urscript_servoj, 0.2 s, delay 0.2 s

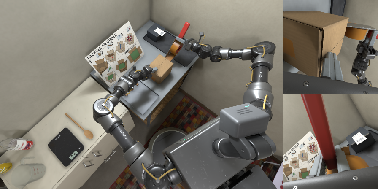R joints 89 59 -121 99 28 -19 -67, 708 -338 222, 93 35 -7, 28 -84 -45, 22. L joints 87 16 -114 80 -1 17 -7, 612 -91 139, 11 -90 -42, 5 -42 91, 0. Torso joints 782. Base. Camera 186 244 1036, 32 -16 -93, -50 -87 -2
servoj([1.5509, 1.0264, -2.1048, 1.7312, 0.4956, -0.3248, -1.1709]) # right
rq_move(204) # right
servoj([1.5265, 0.2768, -1.9840, 1.3960, -0.0216, 0.3027, -0.1136]) # left
rq_move(255) # left
set_torso([0.782])
set_base([0.000, 0.000, 0.0000])

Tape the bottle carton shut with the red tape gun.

servoj([1.5426, 1.0169, -2.0962, 1.7426, 0.4972, -0.3318, -1.1560]) # right
rq_move(255) # right
servoj([1.5223, 0.2681, -1.9912, 1.3807, -0.0317, 0.3060, -0.1131]) # left
set_base([0.000, 0.000, -0.0004])
